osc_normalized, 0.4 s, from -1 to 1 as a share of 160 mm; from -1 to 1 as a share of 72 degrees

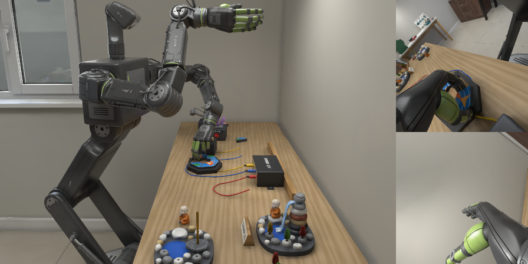R 558 -93 631, 72 67 15, 69 -69 -23, 96, tips 15 -12 123, 21 106 124, 4 106 125, -13 107 122, -28 104 102. L 321 144 34, -1 -2 -100, 21 98 -2, 46, tips 15 -15 124, 24 -75 125, 6 -77 125, -10 -42 58, -22 -41 52. Base. Camera 753 -1347 579, -27 92 -27, 96 28 -1

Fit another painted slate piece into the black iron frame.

[0.000, 0.000, 0.000, 0.000, 0.000, 0.000, -1.00, 0.000, 0.000, 0.000, 0.000, 0.000, 0.000, 0.000, 0.000, 0.000, 0.000, 0.000, 0.000, 0.000, 0.000, 0.000, -0.001, 0.003, -0.002, 0.000, 0.000, 0.000, -0.06, -0.001, 0.070, 0.005, 0.003, -0.036, 0.003, 0.001, -0.047, 0.008, 0.000, 0.000, 0.000, 0.000, 0.000, 0.000, 0.000, 0.000, 0.000]
